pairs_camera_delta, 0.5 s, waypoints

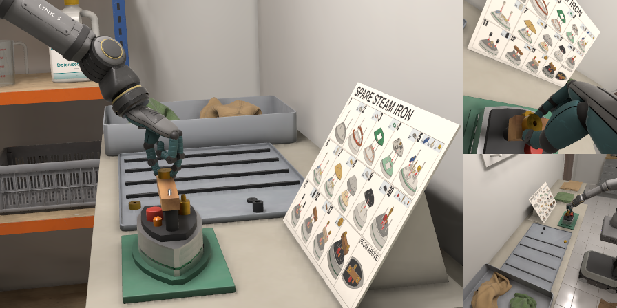R -112 28 1234, 3 97 25, 89 9 -45, 10, tips 13 23 104, 13 54 105, 6 37 53. Base. Camera 467, -4 -97 -24

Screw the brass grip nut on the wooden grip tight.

position x=+0 y=+0 z=+1 rotation rx=+1.9 ry=+67.5 rz=+16.5 grip=-10 thumb thumb_x=+2 thumb_y=+11 thumb_z=-3 index index_x=+2 index_y=-13 index_z=-4 middle middle_x=+0 middle_y=+0 middle_z=+0 | base forward=+0 left=+0 turn_left=+0.0
